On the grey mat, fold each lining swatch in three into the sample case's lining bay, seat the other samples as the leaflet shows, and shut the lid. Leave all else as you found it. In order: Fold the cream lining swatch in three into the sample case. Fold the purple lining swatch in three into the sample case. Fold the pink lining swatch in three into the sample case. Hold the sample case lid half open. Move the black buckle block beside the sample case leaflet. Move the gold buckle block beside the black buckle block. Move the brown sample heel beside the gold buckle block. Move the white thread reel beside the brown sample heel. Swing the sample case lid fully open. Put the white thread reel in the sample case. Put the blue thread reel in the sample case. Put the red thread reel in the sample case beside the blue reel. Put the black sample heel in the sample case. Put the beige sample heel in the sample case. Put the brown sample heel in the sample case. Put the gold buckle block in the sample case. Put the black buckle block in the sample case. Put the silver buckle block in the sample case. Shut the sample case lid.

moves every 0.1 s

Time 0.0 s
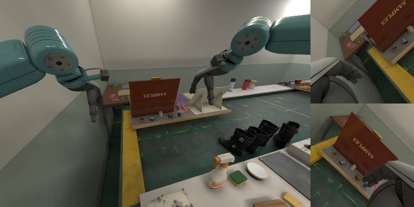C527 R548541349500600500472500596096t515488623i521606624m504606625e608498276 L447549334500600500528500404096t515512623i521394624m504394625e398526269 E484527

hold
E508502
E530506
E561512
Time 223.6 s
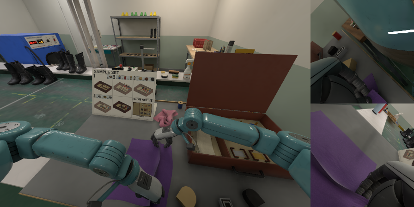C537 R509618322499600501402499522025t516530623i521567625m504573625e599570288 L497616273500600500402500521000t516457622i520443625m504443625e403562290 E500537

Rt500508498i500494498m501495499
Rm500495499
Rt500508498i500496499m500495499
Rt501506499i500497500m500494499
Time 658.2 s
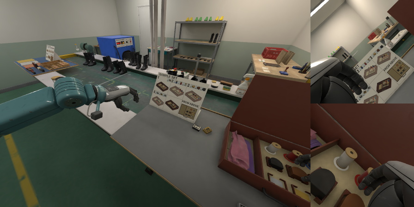C537 R663627297503600505556494582056t515511624i521583625m504582625e618588209 L474571343528591531438542434041t515481624i521425625m504425625e383553277 E500537

R500487499
R500486500
R500487500
R500488500
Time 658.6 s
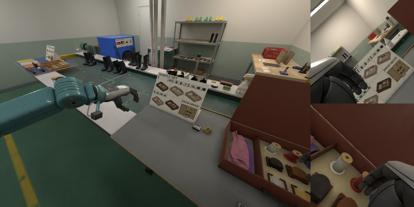C537 R663621297503600505556494583056t515511624i521583625m504582625e620586209 L474571343528591531438542434041t515481624i521425625m504425625e383553277 E500537

R500488500
R500489500
R500493500
hold
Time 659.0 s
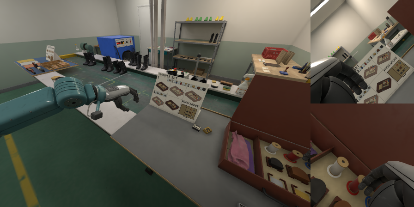C537 R663617297503600505556494582056t515511624i521583625m504582625e621585209 L474571343528591531438542434041t515481624i521425625m504425625e383553277 E500537

hold
R498497501499498500500
R496493503499496500500
R492491506500495500500
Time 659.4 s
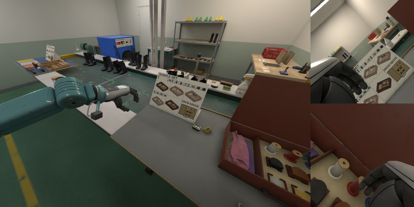C537 R662615298503600504554495584056t515511624i521583625m504582625e621584210 L474571343528591531438542434041t515481624i521425625m504425625e383553277 E500537

R487492509500494500500
R482493513499493500500
R477493517499492501500
R473493520500492501500
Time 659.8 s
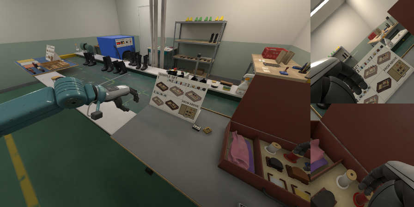C537 R655612303502600504545496589056t515511624i521583625m504582625e623582212 L474571343528591531438542434041t515481624i521425625m504425625e383553277 E500537

R470494522500492500500
R468495524499492500500
R467496524499492501500i500499500
R469498524500491501500
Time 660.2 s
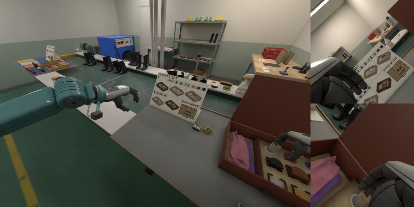C537 R641610313501600503534497594056t515511624i521583625m504582625e626580219 L474571343528591531438542434041t515481624i521425625m504425625e383553277 E500537

R469499524500490500500t500501500i499500500
R468500527500489500500i500499500m500499500e510485521
R466501530500488501500t500502500i500498500m500498500e510483526
R465501533499487501500t500504500i500497500e507486532
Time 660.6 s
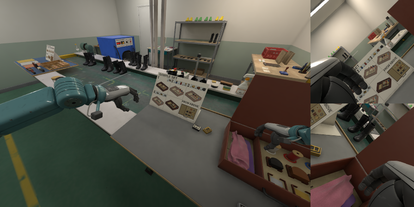C537 R627610324501600502518498598055t515512624i521582625m504582625e630574228 L474571343528591531438542434041t515481624i521425625m504425625e383553277 E500537

R464501535499487501500t500502500i500498500m500498500e501494537
R465502536500487501500t500504500i500497500e493506540
R465502537500487501500t500501500i500499500m500498500
R466502536500487500500t500504500i500497500
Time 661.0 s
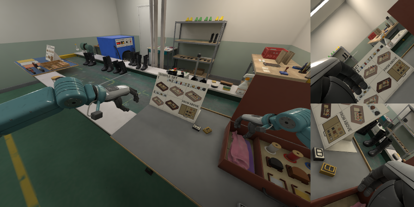C537 R612610339500600500499500600049t515515624i521579626m504580625e628575245 L474571343528591531438542434041t515481624i521425625m504425625e383553277 E500537

R468502534500487500500t500501500i500499500m500498500
R472502530500487500500t500503500i500497500
R477502526500488500500t500499500i500499500m501500500
R482503521500489500500t500499500m500499500
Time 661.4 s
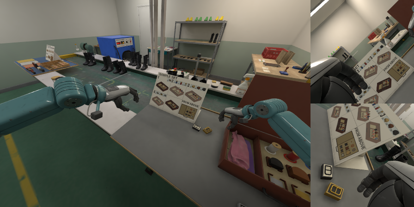C537 R600611352500600500480500598045t515517625i521576626m504578625e619580261 L474571343528591531438542434041t515481624i521425625m504425625e383553277 E500537

R486504516500490501500i500501500
R489506513500492501500
R492508512501495500500
R492510511501496500500
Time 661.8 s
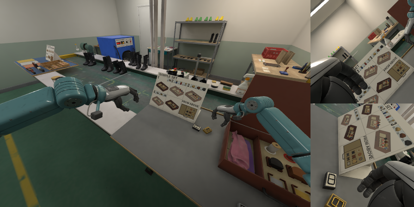C537 R595614359500600500469500595046t515516624i521577626m504577625e614581268 L474571343528591531438542434041t515481624i521425625m504425625e383553277 E500537

R493511510500496500500
R494513509500496500500
R494514508500496500500
R496514506500496500500
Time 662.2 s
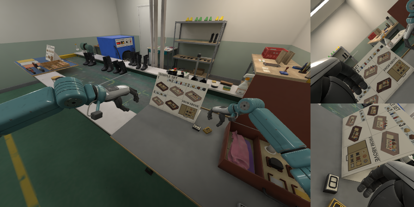C537 R592619363500600499463501593046t515516624i521577626m504577625e610582271 L474571343528591531438542434041t515481624i521425625m504425625e383553277 E500537

R497513505500496500500
R498513505501497500500
R498513504500497500500
R499512502500497500500
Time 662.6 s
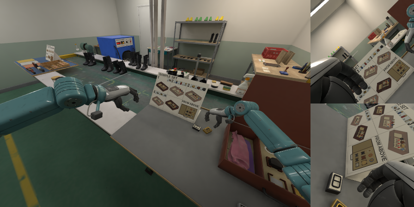C537 R591625365500600499458501591046t515516624i521577626m504577625e608583273 L474571343528591531438542434041t515481624i521425625m504425625e383553277 E500537

R500510502500497500500
R500507501
R500502500
hold
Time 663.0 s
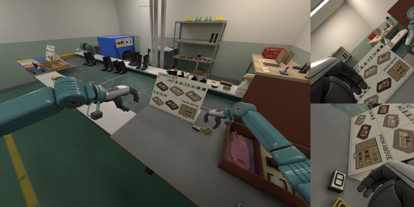C537 R591628365500600499455501589046t515516624i521577626m504577625e606584274 L474571343528591531438542434041t515481624i521425625m504425625e383553277 E500537

hold
Rt500501500i500499500
R500502500
R500505500
R500506500
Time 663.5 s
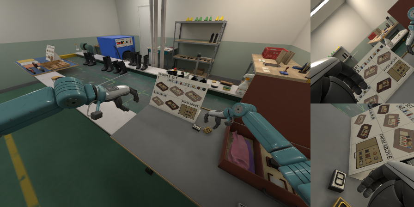C537 R591629365500600499455501590045t515517625i521577626m504577625e606584274 L474571343528591531438542434041t515481624i521425625m504425625e383553277 E500537

R500506499501500500500
R500506499m500499500
R500506500
R500506500
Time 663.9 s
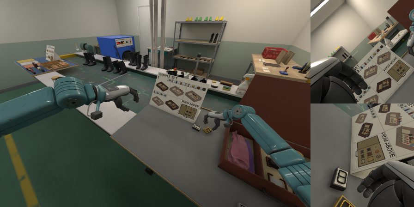C537 R591632365500600500455500590045t515517625i521576626m504577625e606585273 L474571343528591531438542434041t515481624i521425625m504425625e383553277 E500537

R500506500
R500505500
R500506499
R500506499
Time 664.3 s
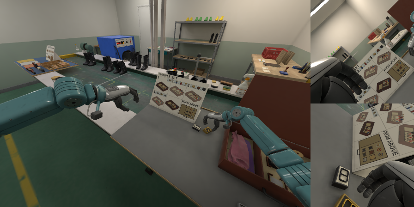C537 R591634365500600500455500590044t515517625i521576626m504576625e605586273 L474571343528591531438542434041t515481624i521425625m504425625e383553277 E500537

R500506500
R500505501
R499506500
R499505500
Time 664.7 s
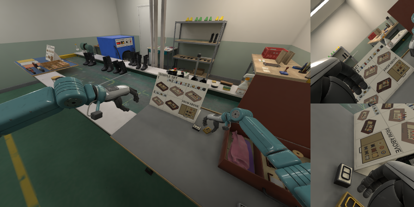C537 R591637365500600500455500590044t515517625i521576626m504576625e605586273 L474571343528591531438542434041t515481624i521425625m504425625e383553277 E500537

R500506500
R501506500
R500506500
R500505500
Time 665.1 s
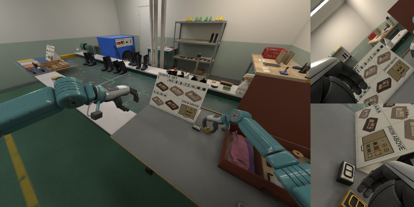C537 R591639365500600500455500590044t515517625i521576626m504576625e604587273 L474571343528591531438542434041t515481624i521425625m504425625e383553277 E500537

R500505500
R500506500
R500505500
hold
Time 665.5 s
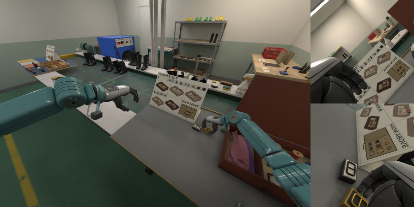C537 R591641365500600500455500590044t515517625i521576626m504576625e603588273 L474571343528591531438542434041t515481624i521425625m504425625e383553277 E500537

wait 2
Rt500502500i500498500
Rt500507499i500495499m500498499
Rt500502500i500498500m500499500
Rt500507499i500495499m500497500
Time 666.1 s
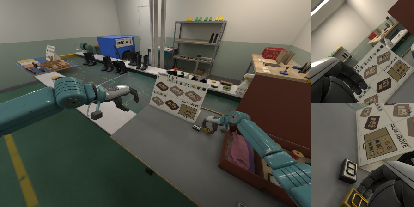C537 R591641365500600500455500590038t515521624i521573625m504575625e603588273 L474571343528591531438542434041t515481624i521425625m504425625e383553277 E500537

Rt500501500i500499500m500499500
Rt500501500
Rt500506499i500496500m500498500
Rt501512498i500492499m500496500
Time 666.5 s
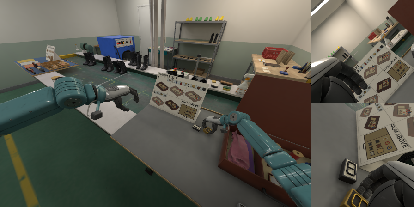C537 R591641365500600500455500590033t515524624i521571625m504573625e603588273 L474571343528591531438542434041t515481624i521425625m504425625e383553277 E500537

Rt501514497i500490498m500495499
Rt501514497i500490498m500495499
Ri499489498
hold
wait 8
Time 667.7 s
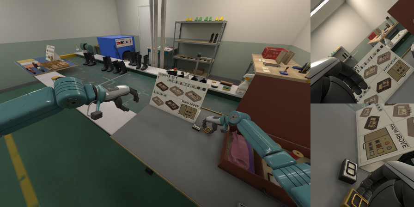C537 R591641365500600500455500590030t515525624i521570625m504571625e603588273 L474571343528591531438542434041t515481624i521425625m504425625e383553277 E500537

R500494500
R500487500
R500483500
R500483500
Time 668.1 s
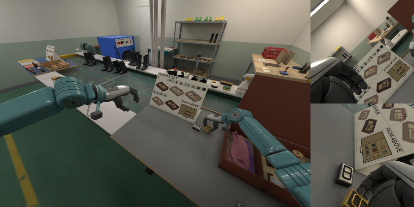C537 R591636365500600500455500590030t515525624i521570625m504571625e605587273 L474571343528591531438542434041t515481624i521425625m504425625e383553277 E500537

R500482499
R499481499
R499481499
R499481499
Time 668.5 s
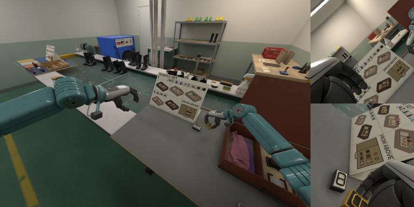C537 R590628364500600500456500590030t515525624i521570625m504571625e607585273 L474571343528591531438542434041t515481624i521425625m504425625e383553277 E500537

R499482498500501500500
R500482497500503500500
R501481493500505500500
R502481490500506500500
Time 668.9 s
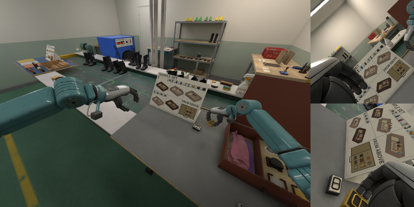C537 R590620362500600500460500592030t515525624i521570625m504571625e610583271 L474571343528591531438542434041t515481624i521425625m504425625e383553277 E500537

R504482485500507500500
R506483482500508500500
R507485479499508500500
R509488478499508500500
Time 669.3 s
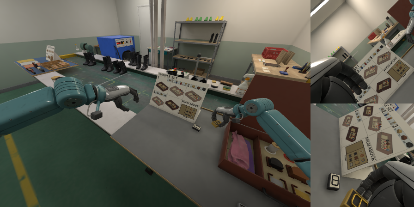C537 R593613354500600500471500596030t515525624i521570625m504571625e616582265 L474571343528591531438542434041t515481624i521425625m504425625e383553277 E500537

R511492475500510500500
R514495473500512500500
R518496469500513500500
R521496465499513500500
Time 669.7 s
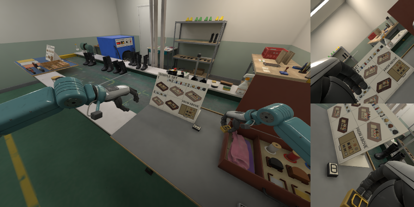C537 R600611342500600501489500599030t515525624i521570625m504571625e623579252 L474571343528591531438542434041t515481624i521425625m504425625e383553277 E500537

R525497462499514500500
R527497460500514500500
R528498460500513500500e512485455
R528499460499513500500e501502457
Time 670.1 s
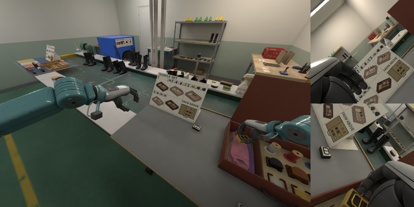C537 R611609325501600501509499600030t515525624i521570625m504571625e631572234 L474571343528591531438542434041t515481624i521425625m504425625e383553277 E500537

R529501461499513500500
R530501463499513500500
R533502462499512500500
R535504461499511500500
